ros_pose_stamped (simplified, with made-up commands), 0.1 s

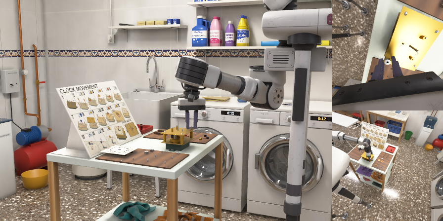R 557 -62 80, 0 0 -100, 87 50 0, 21. Base. Camera 53 1456 403, 37 -91 -16, -93 -38 0
pose: {position: {x: 0.5569, y: -0.0621, z: 0.0801}, orientation: {x: 0.501, y: 0.865, z: -0.001, w: 0.002}}
gripper: {position: 0.0211}
base: {forward: 0.0000, left: 0.0000, turn_left: 0.000}

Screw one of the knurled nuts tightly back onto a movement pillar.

pose: {position: {x: 0.5568, y: -0.0621, z: 0.0801}, orientation: {x: 0.256, y: 0.967, z: -0.003, w: 0.005}}
base: {forward: 0.0000, left: -0.0002, turn_left: 0.000}
